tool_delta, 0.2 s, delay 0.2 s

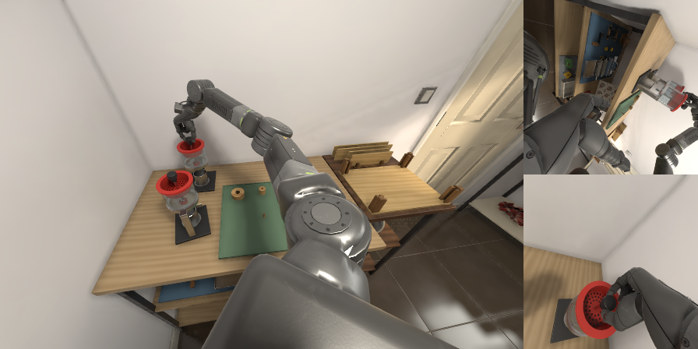R -306 362 652, -1 100 0, -93 -1 36, 12, tips 13 27 124, 17 64 126, 6 44 72, -10 40 64, -21 39 57. L -259 531 -5, 45 -42 79, 8 -86 -50, 96, tips 15 12 123, 21 -106 124, 4 -106 125, -13 -107 122, -28 -104 102. Base. Head -63 41. Camera 1481, 0 65 76, 100 0 0

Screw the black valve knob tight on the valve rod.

R500498508501500583488t506527491i503473488m500500495r500500495l501500497 L500500500 B500500500
